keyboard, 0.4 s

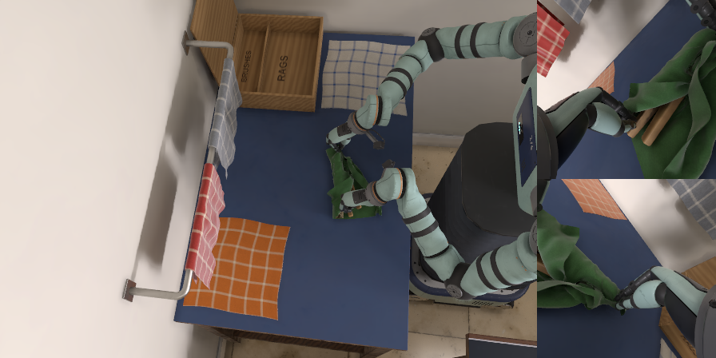R 84 1319 637, 0 100 0, -100 0 -5, 0, tips 12 33 106, 20 41 105, 2 43 107. L 106 1334 461, -8 100 -1, 99 8 10, 0, tips 12 -36 104, 17 -41 105, 3 -39 104. Base. Camera 1364, -8 92 38, 100 9 0

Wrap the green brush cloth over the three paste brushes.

L> thumb -1 0 0
